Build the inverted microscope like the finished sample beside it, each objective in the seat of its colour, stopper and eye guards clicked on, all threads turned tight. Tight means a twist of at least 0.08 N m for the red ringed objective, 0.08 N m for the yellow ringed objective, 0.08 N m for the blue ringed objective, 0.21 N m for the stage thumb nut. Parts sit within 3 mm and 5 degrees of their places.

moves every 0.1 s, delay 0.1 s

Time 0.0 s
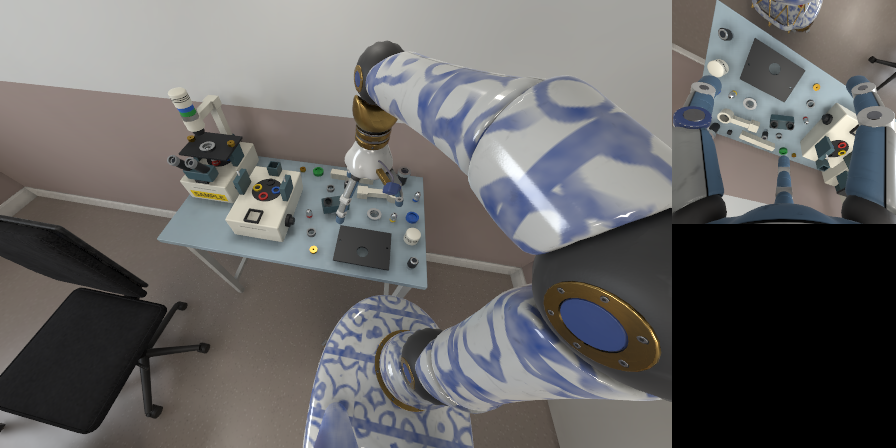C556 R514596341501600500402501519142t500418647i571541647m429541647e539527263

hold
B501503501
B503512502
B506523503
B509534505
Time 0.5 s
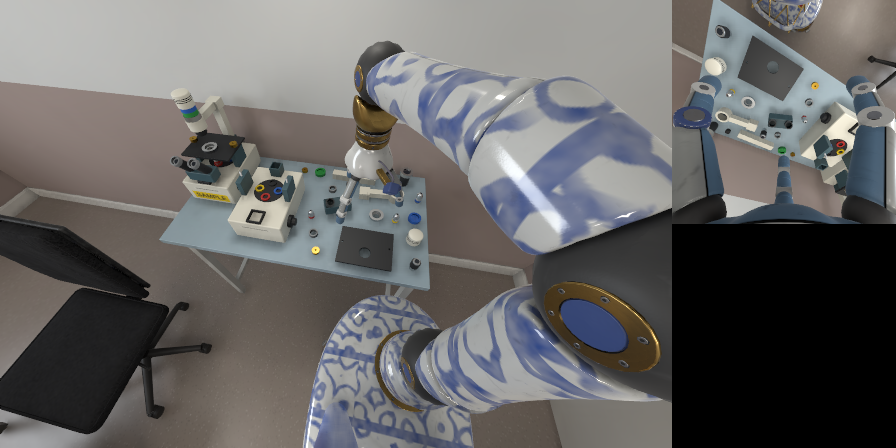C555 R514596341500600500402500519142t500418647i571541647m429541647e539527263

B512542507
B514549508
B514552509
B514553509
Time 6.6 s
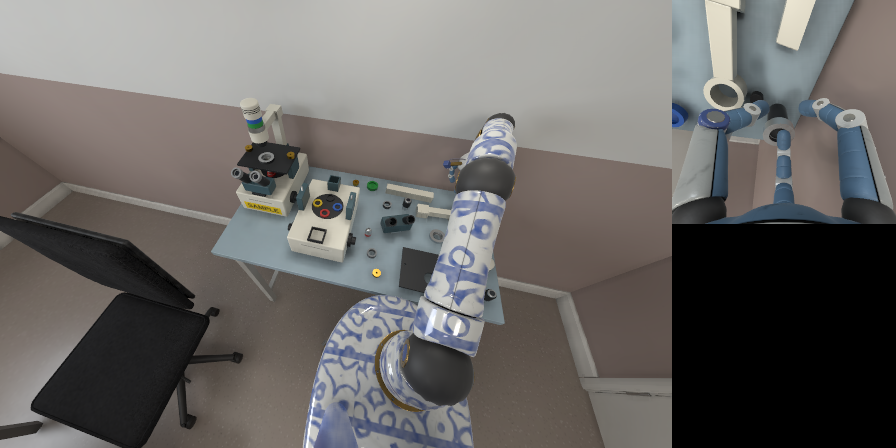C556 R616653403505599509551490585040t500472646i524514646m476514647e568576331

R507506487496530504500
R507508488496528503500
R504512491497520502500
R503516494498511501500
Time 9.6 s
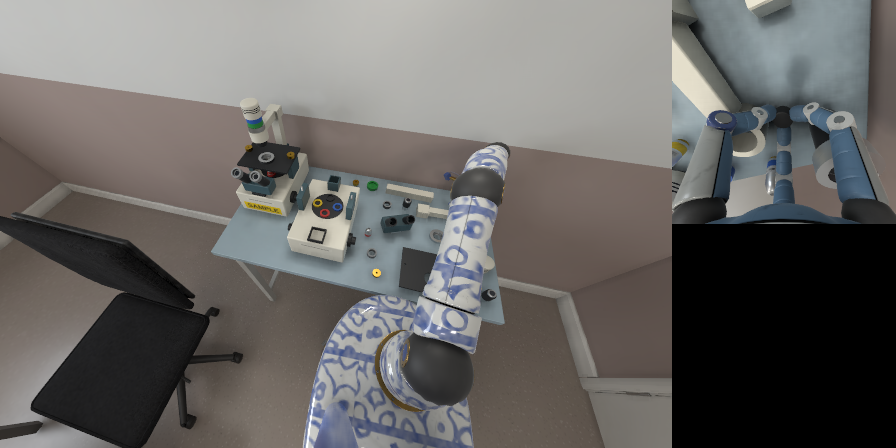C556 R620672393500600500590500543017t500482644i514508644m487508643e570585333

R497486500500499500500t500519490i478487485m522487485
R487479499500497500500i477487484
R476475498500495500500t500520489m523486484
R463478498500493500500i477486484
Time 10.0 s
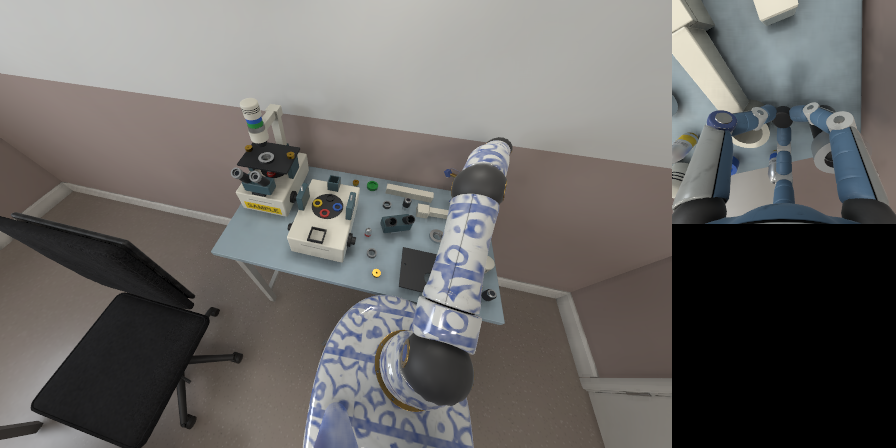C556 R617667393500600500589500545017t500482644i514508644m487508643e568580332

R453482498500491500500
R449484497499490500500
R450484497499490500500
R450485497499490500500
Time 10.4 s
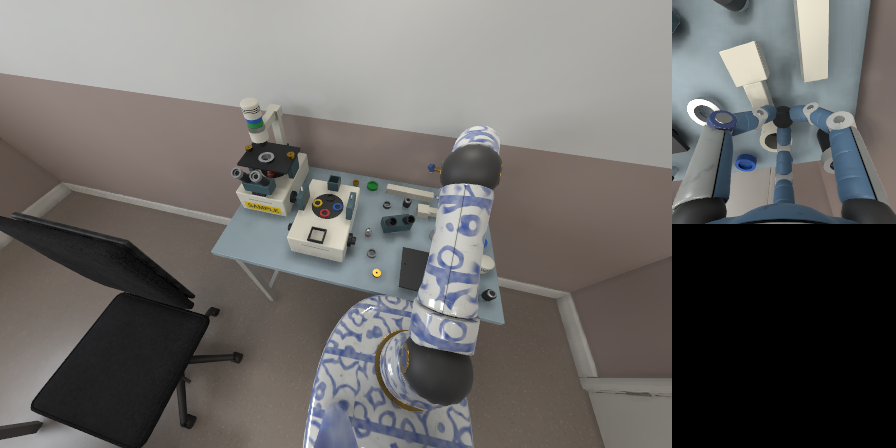C556 R598658393500600500583500556017t500482644i514508644m487508643e556567329

R450485497500490500500
R450484497500490501500
R450484497499490501500
R450485497499490500500
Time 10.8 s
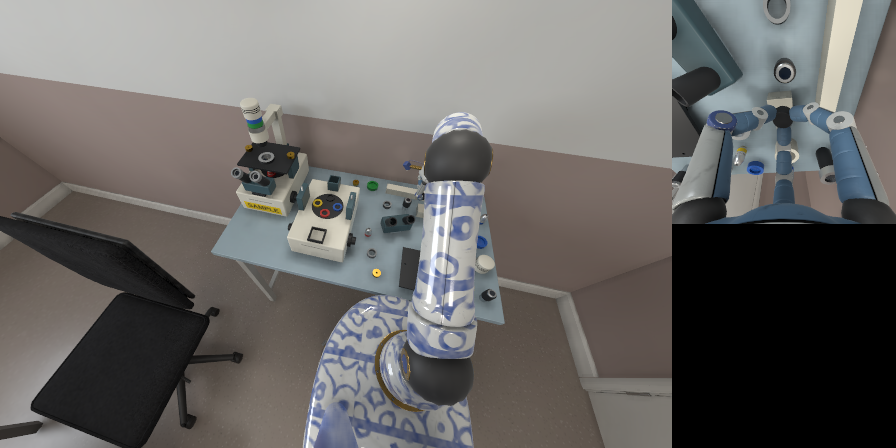C556 R576652391500600501573499568017t500482644i514508644m487508643e544557323

R450485497499490500500
R450484497500490501500e477490488
R449484497500490501500e478491488
R449485497499490500500
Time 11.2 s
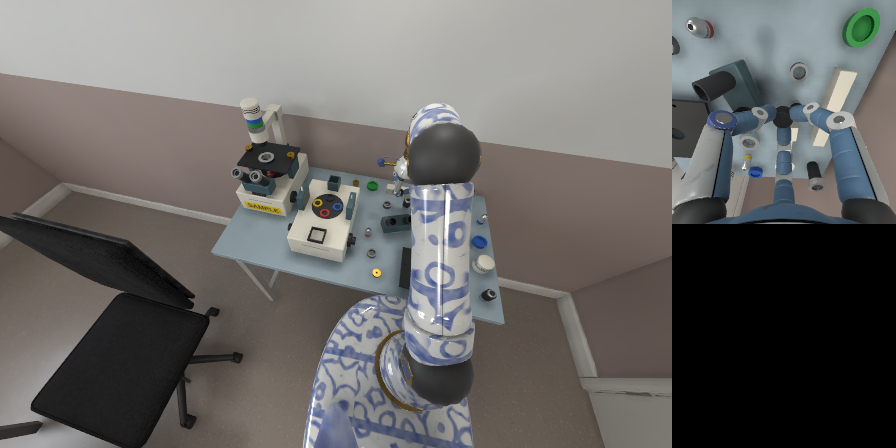C556 R554645390500600500562500579017t500482644i514508644m487508643e533551317

R450485497499490500500
R450485497500489500500
R450484497500490501500
R451484498500490501500
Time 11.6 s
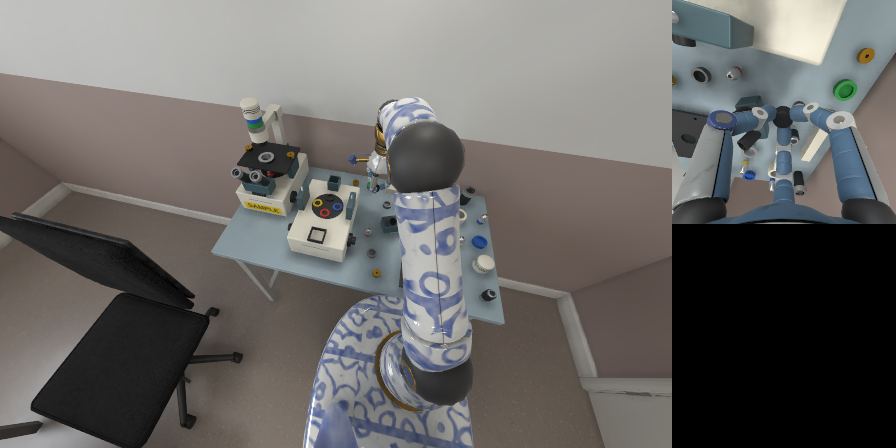C556 R531638389501600500548500588017t500482644i514508644m487508643e525548312

R451485497500490500500
R450486497500490500500
R452488497500490501500
R461498498499492501500
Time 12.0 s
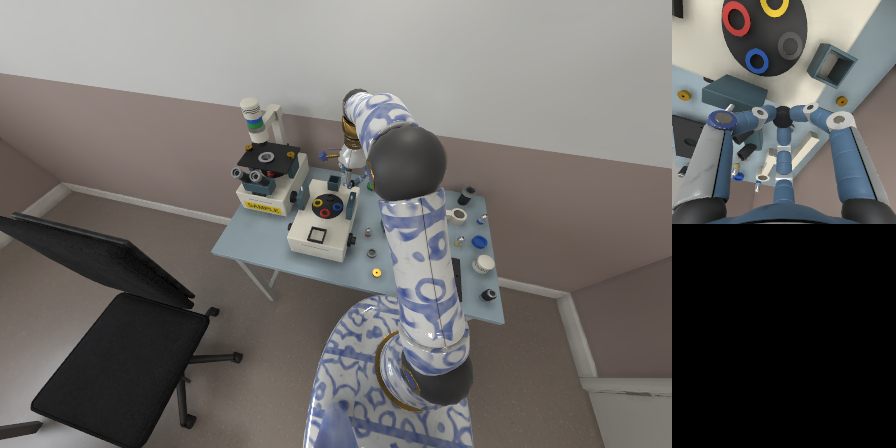C556 R509631388501600501534499594017t500482644i514508644m487508643e519547310

R471509498499494500500
R482517499
R492519500501499501500
R498515500501499501500
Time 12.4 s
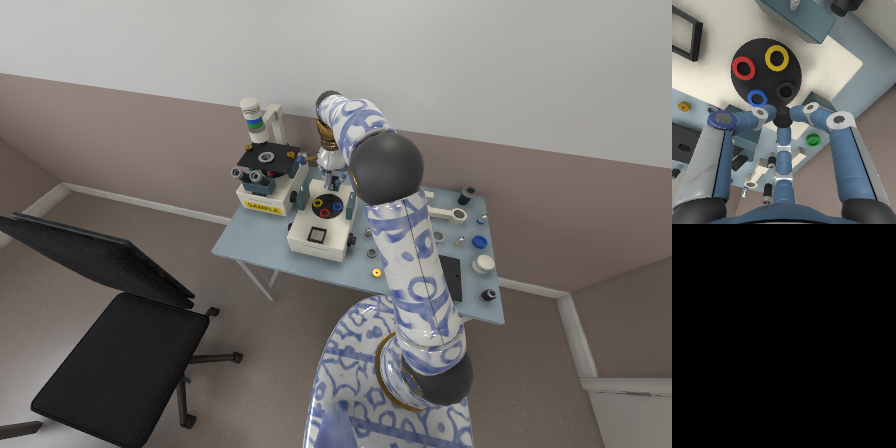C556 R496634387501600499525500597017t500482644i514508644m487508643e514551311

R500509499
R500505500
R500503500
hold
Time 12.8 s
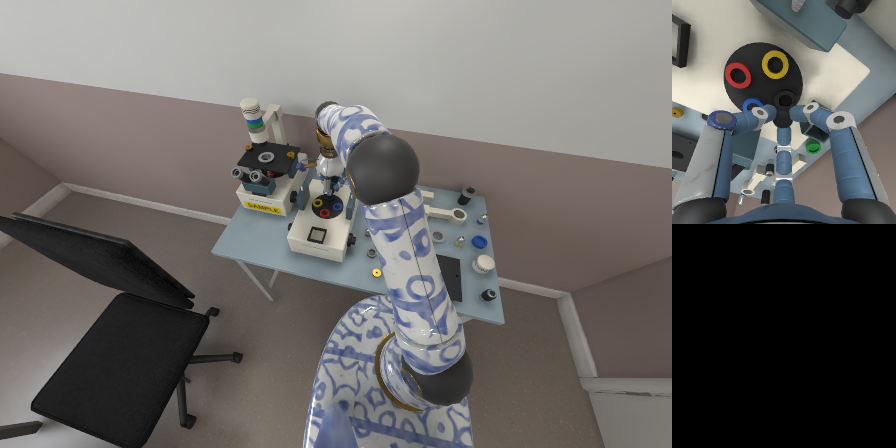C556 R495639388500600500524500597017t500482644i514508644m487508643e513551312

hold
R500500500
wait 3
R500503500
R499507501
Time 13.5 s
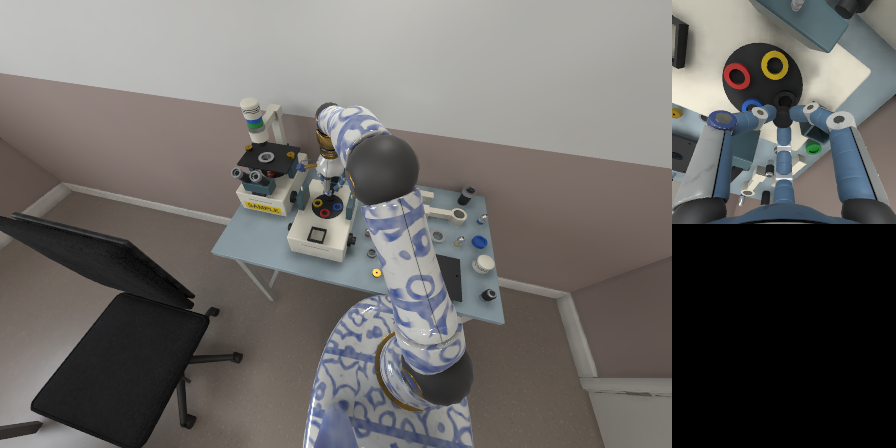C556 R495640388500600500524500597017t500482644i514508644m487508643e513551312

R498511502
R498512502
R499510501
R500508500
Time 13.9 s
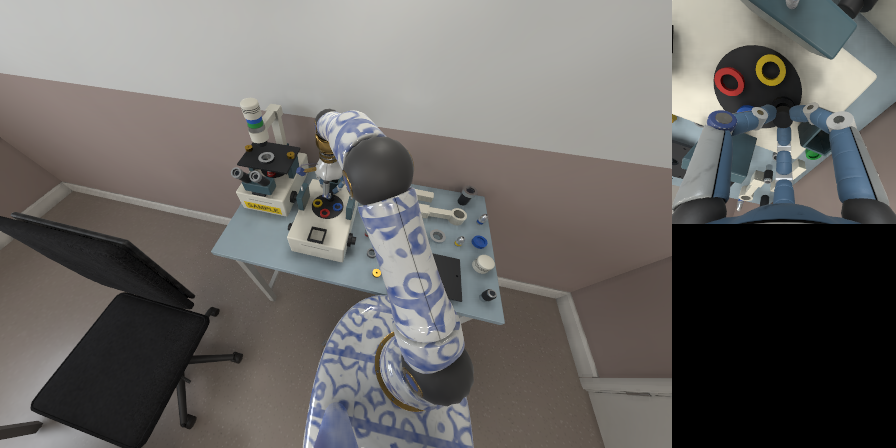C556 R494644388500600500524500597017t500482644i514508644m487508643e512553313

R501505500
R501502500
R500501500
hold
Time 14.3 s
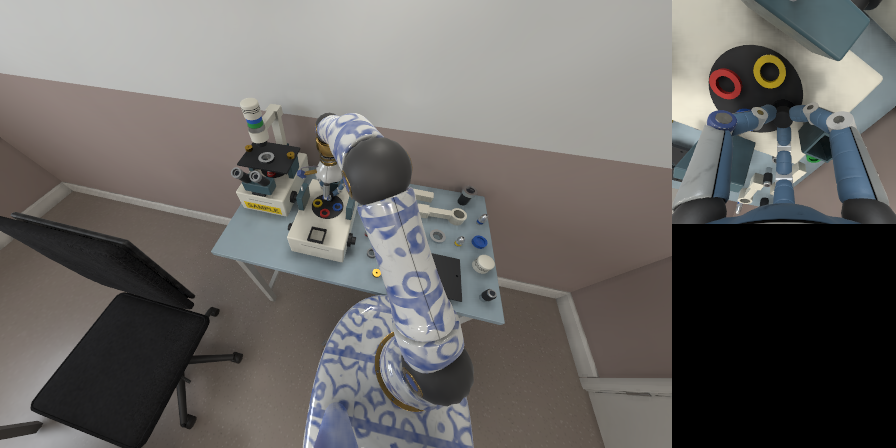C556 R494646388500600500524500597017t500482644i514508644m487508643e512554314

R500500500
hold
Rt500516492i483489489m517488489
Rt500505498i494496497m506496497
Rt500499500i501500500m500501500
Rt500499500i501501500m499501500
Rt500499500i501501500m499501500
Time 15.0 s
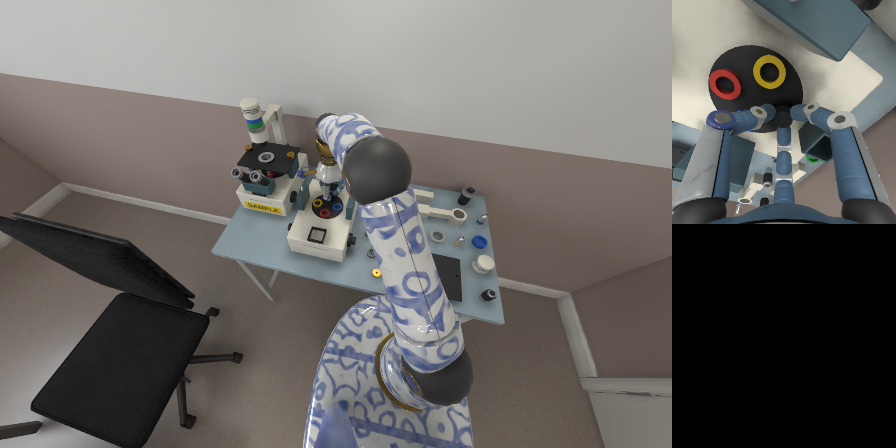C556 R494646388500600500524500597020t500480645i515508644m486509644e512554314

Rt500498500i501501500m498501500
Rt500497500i502501500
hold
Ri504502501m496502501
Rt500498501i504503501m495503501
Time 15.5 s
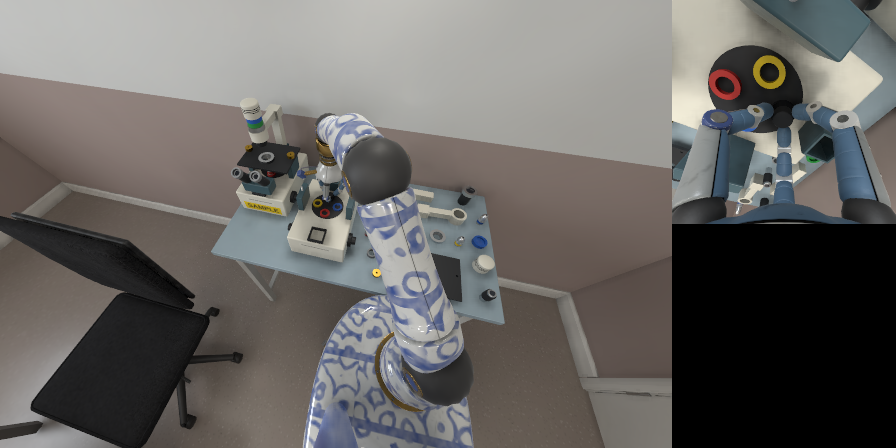C556 R494646388500600500524500597026t500477645i518510644m483510644e512554314

R500498500t500497502i504503502m495503502
R500492499t500497501i503502501
R500487499i502501501m497501501
R500490499t500499500
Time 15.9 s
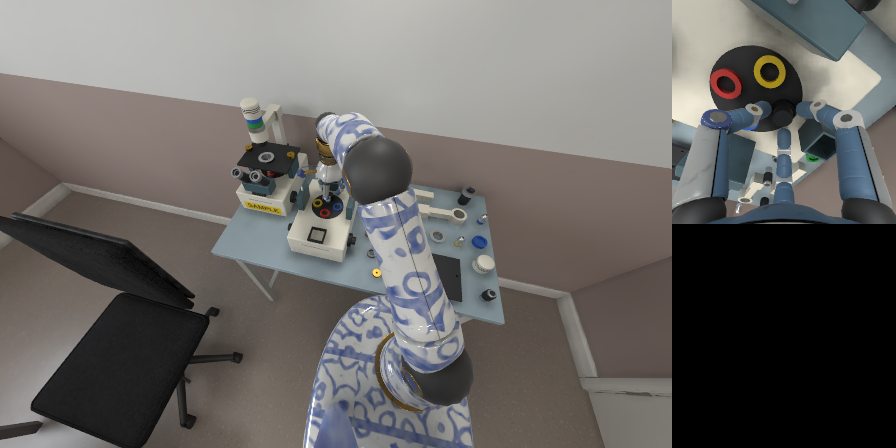C556 R494644388500600500524500597035t500474646i522513646m478513646e512553313

R500496500
R500498500
hold
Rt500502500i498499500m502499500
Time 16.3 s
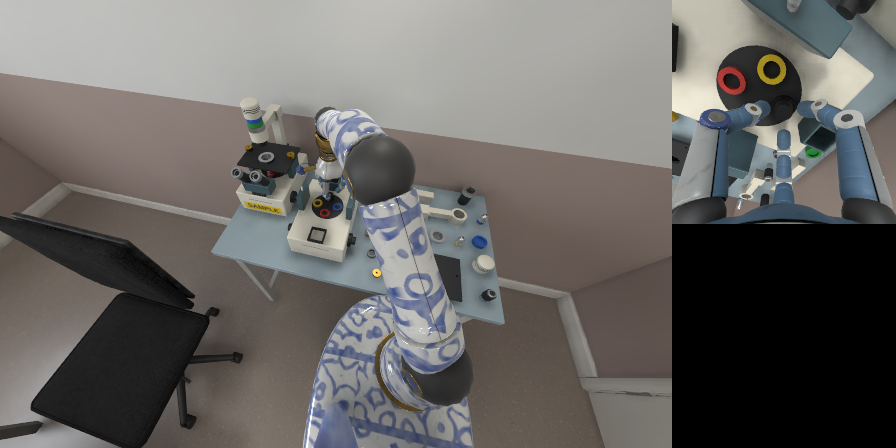C556 R494642388500600500524500597037t500473646i523513646m477513646e512553313

Rt500504500i496498500m504498500
R500500500t500505500
Rt500504500i496498500m504498500
Rt500504500i496497500m504498500
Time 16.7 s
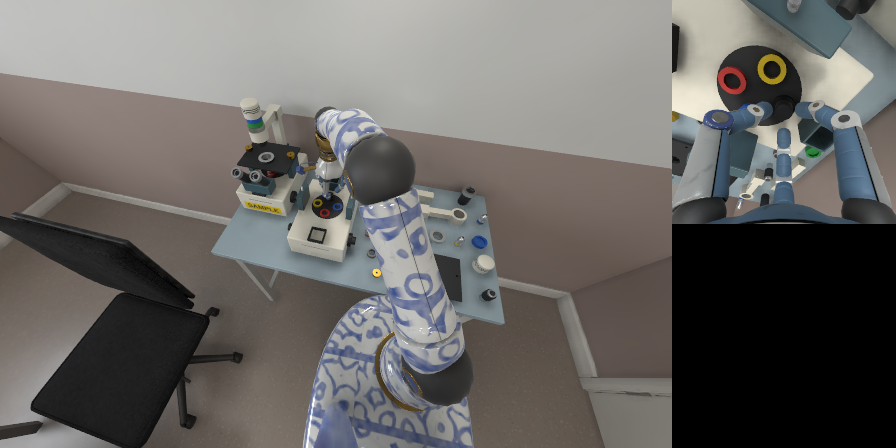C556 R494642388500600500524500597030t500477646i520512647m480512646e512553313

Rt500504500i496497500m504498500
Rt500504500i496497500m504498500
Rt500504500i496498500m504498500
Rt500504500i496498500m504498500
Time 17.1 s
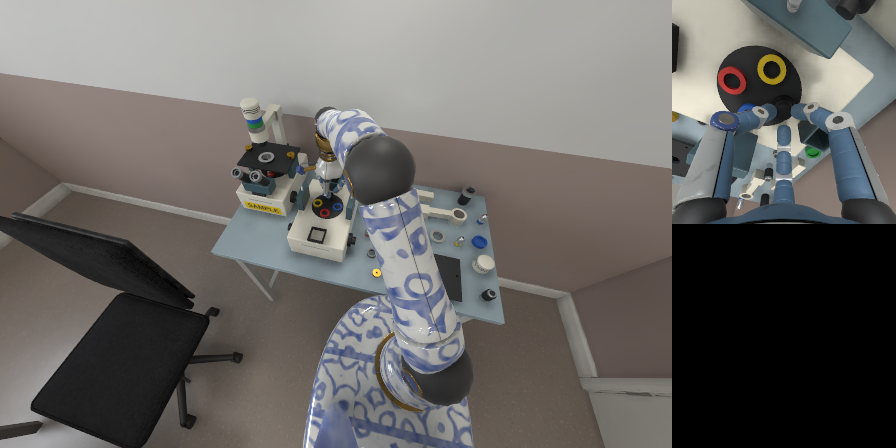C556 R494642388500600500524500597020t500482646i515508647m484509646e512553313

Rt500504500i495498500m504498500
Rt500504500i495497500m504497500
Rt500504500i495497500m504497500
Rt500504500i495497500m504497500
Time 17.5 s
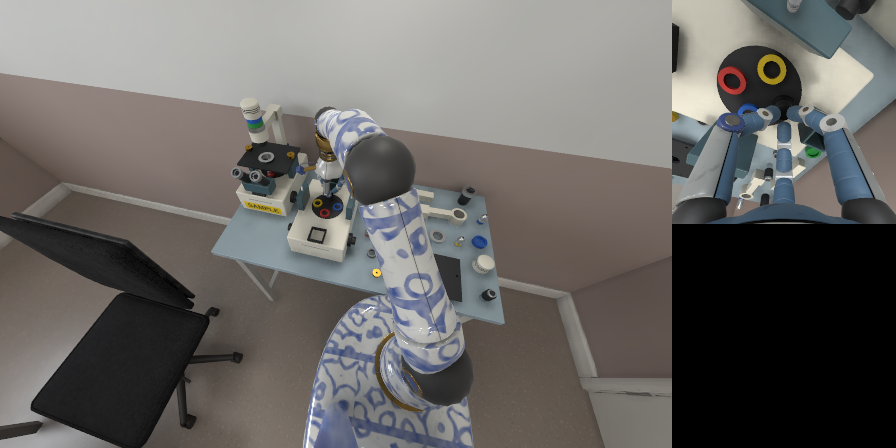C556 R494642388500600500524500597009t500487646i510506647m488507647e512553313

Rt500505500i495497500m505498500
Rt500505500m505498500
Rt500505500m505497500
R500500500t500503498i494496496m505497497
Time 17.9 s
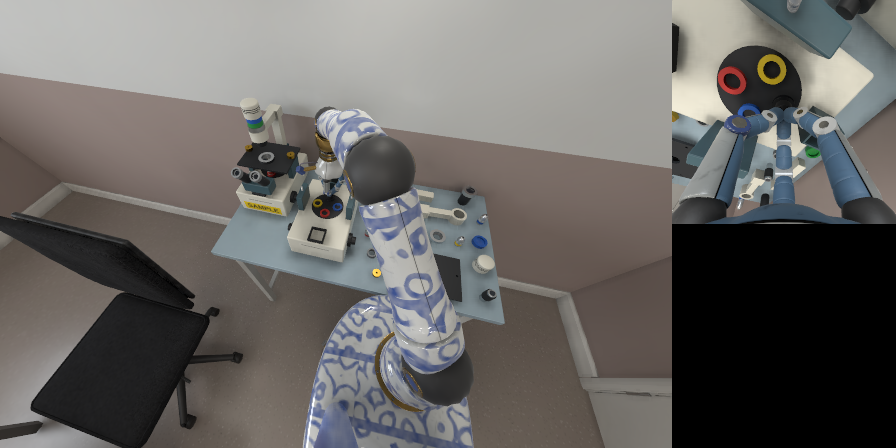C556 R494642388500600500524500597000t500492647i506504648m492504648e512553313

R500502500t500505498i492495496m507496496
R500504500t500505497
R500504500
hold
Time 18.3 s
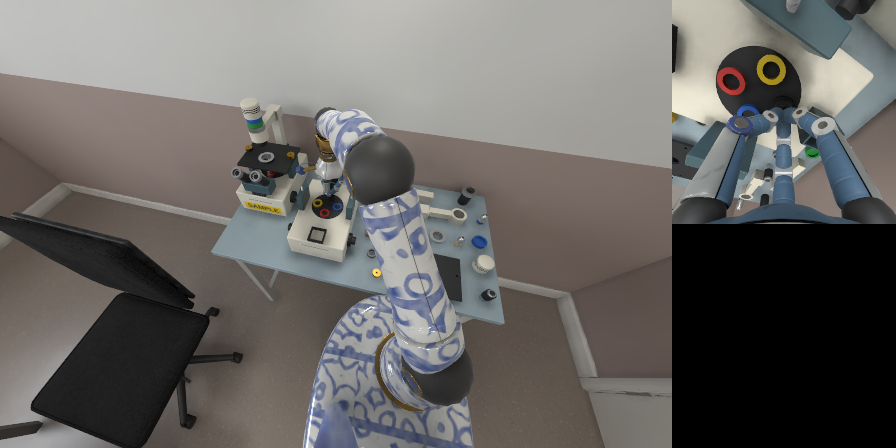C556 R494643388500600501524499597000t500492647i505503648m493503647e512553313

hold
R501507499
R501509499i494497497
R500512499t500505498m506497497
R500514499t500512493i485492490m515492490
R500516499t500519488i476487481m524487482
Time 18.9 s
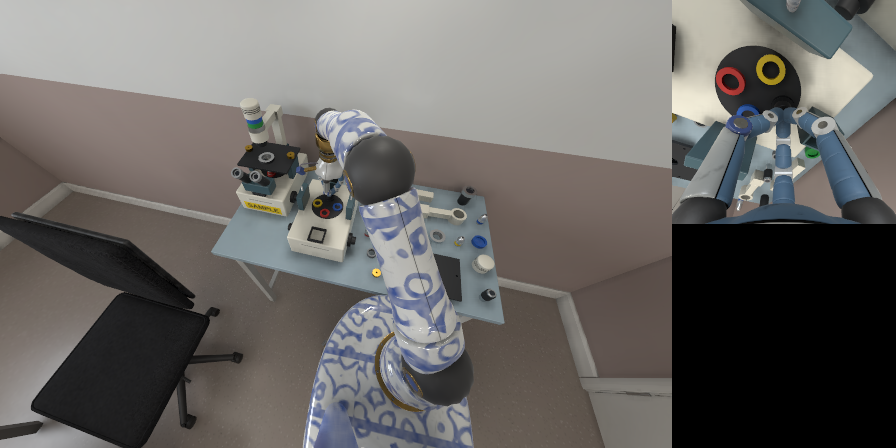C555 R494643389499600501524499597000t500492647i506503647m493503647e512553314

R501517500t500523486i472484477m528485478
R501517499
Ri473484478
Rt500521487
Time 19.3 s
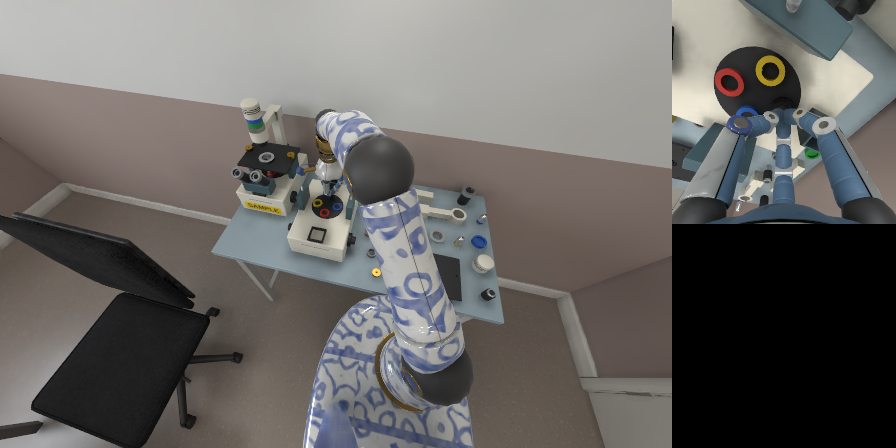C555 R494643389499600502524499597000t500494646i505503646m494503646e512553314

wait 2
R501511499
R501505499
R501500499
R501497499i473484479m526485479
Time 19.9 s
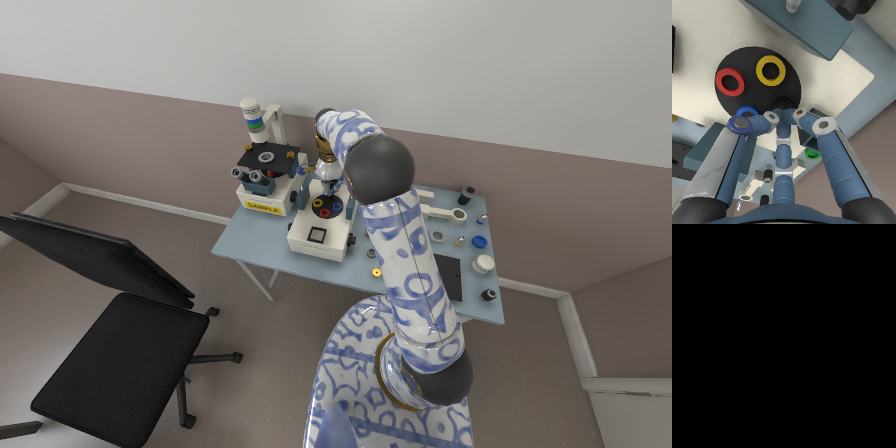C556 R494643388500600501524499597000t500494646i505503646m494503646e512553313

R501495500t500514491i481489485m519489485
R500494500t500501497i496498495m504498495
Rt500491500i508504499m493504500
R500499500t500491501i509505501m492505501
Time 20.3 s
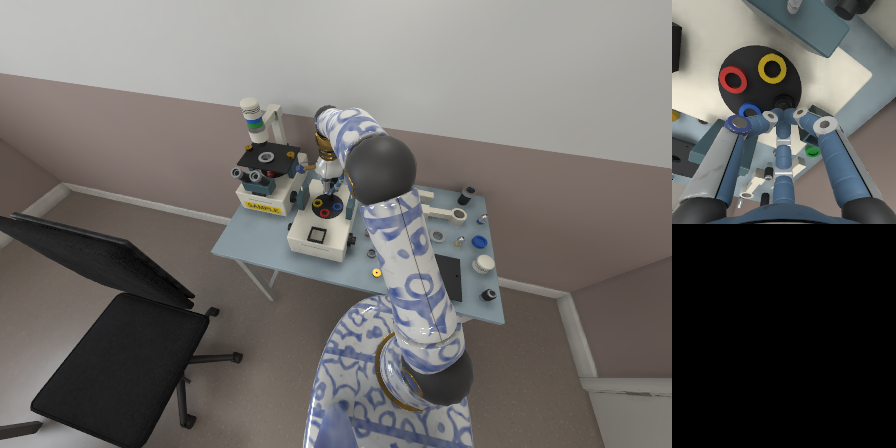C556 R494641388500600500524500597000t500492645i506504646m493503646e513552313

Ri507504501
hold
R500499500m499501500
R500492500
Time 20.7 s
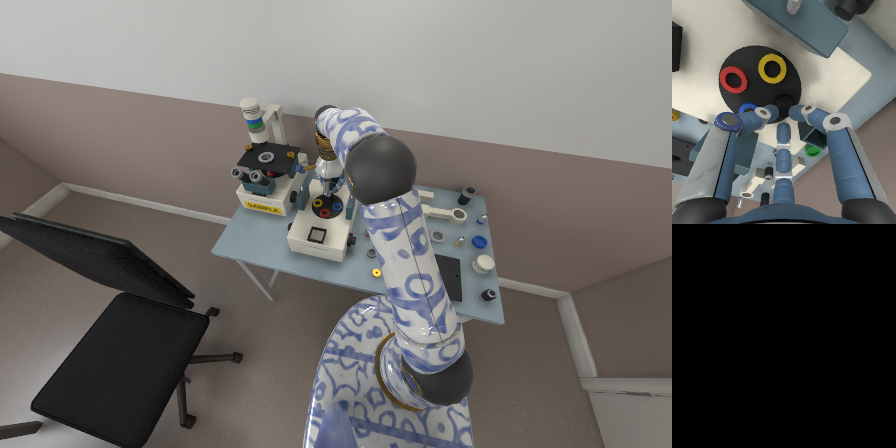C556 R494641388500600500524500597015t500484647i513508646m486508647e513552313

R500483500
R500469500
R501458500
R506456498500502500500e503491492
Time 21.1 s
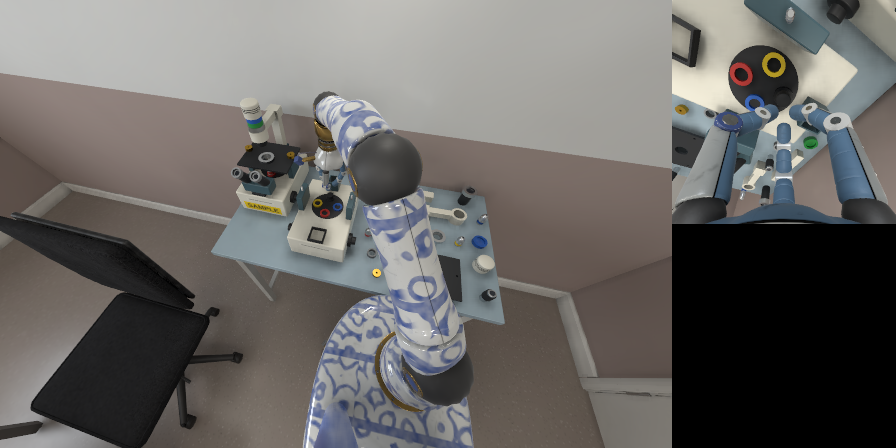C556 R494628388500600501524499597016t500484647i514508646m486508647e514549310

R512463496499504500500
R521477494499508500500
R532493491500511500500t500498500i502501500m498502500
R542505488500514500500t500492500i507504500m493504500
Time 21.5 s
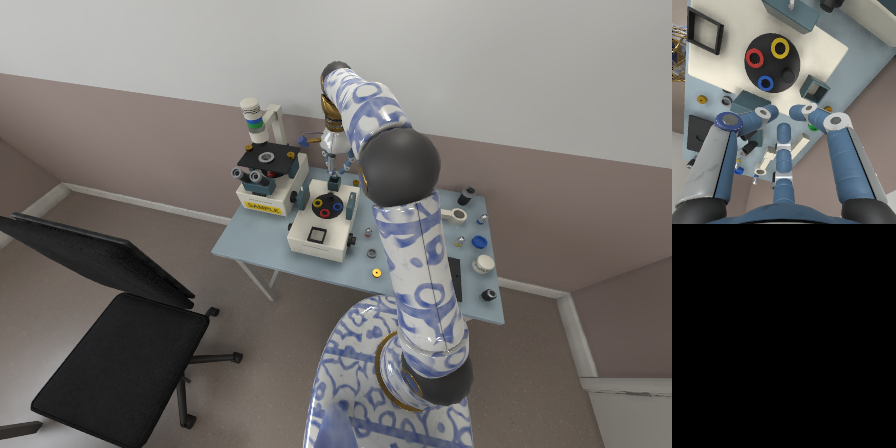C556 R501618386500600500533500594016t500484647i514508646m486508647e517546307

R548513487500517499500t500489500i510506500m490506500
R550516486499518499500t500491500
R549516486499517500500
R549516486500517500500
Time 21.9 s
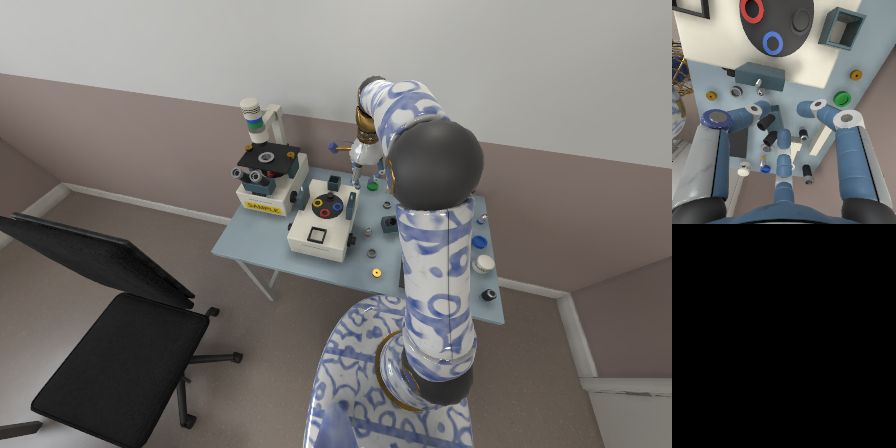C556 R522623380500600500556500583037t500473647i523513646m477513647e523540301

R550517486500518499500
R550516485500518499500
R550517485500517500500
R550516486500517500500
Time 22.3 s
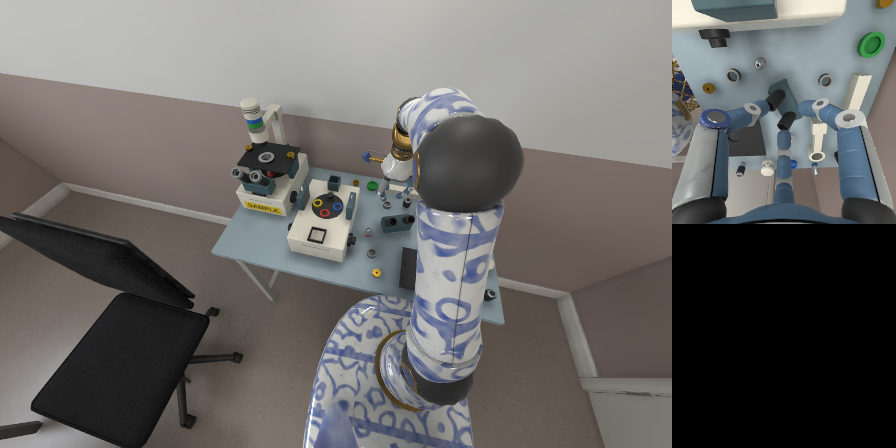C556 R544631373500600500576500565040t500472647i524514646m476514647e530538299

R550516486499517499500
R549516486499517499500e508503507
R549516487500517500500
R549517486500517499500
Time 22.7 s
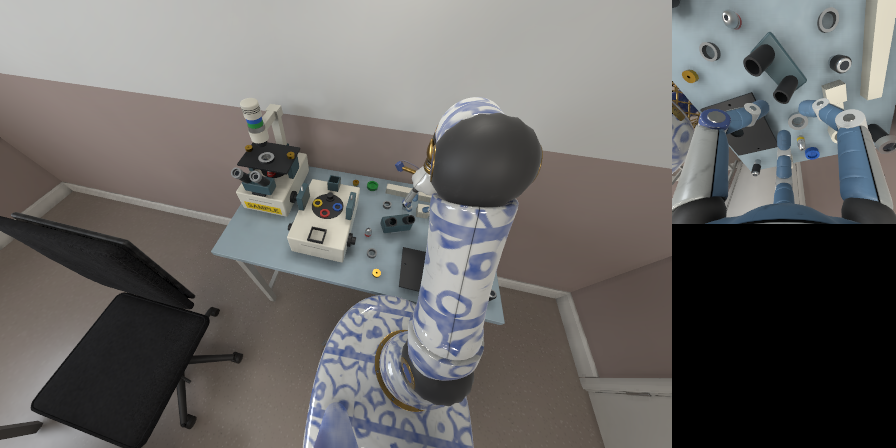C556 R566638367499600500590501543040t500472647i524514646m476514647e535538300

R550517486500518499500
R550516486500518500500
R550516486500517499500
R548516486500517499500
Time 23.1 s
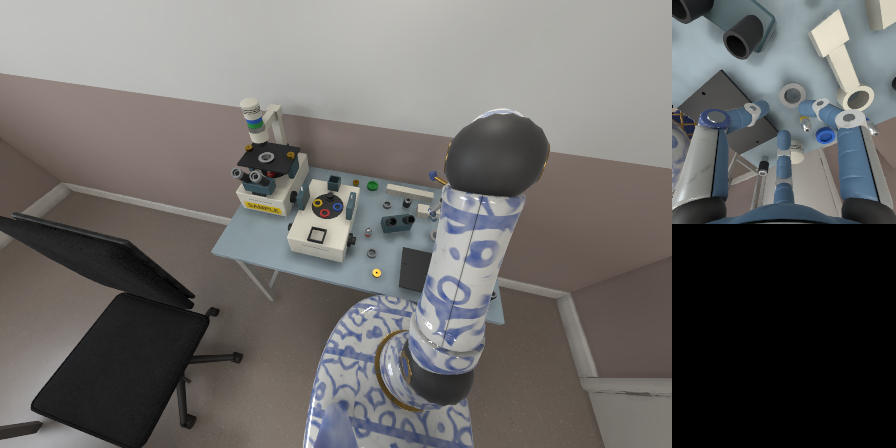C556 R588646360499600500599501517040t500472647i524514646m476514647e542541306

R545516487500516499500
R537515490500512499500
R525514492500509500500
R513511496501505500500
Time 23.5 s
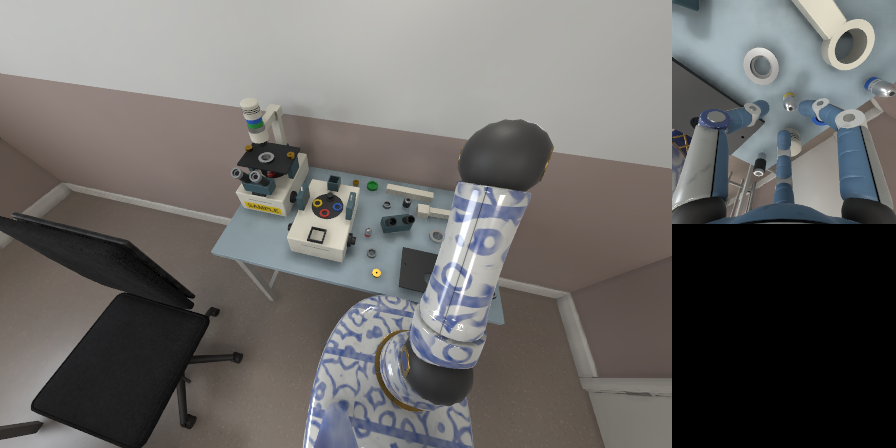C556 R606653355500600499600500495040t500472647i524514646m476514647e551546312

R505508499
R500504500
R500502500
R500501500
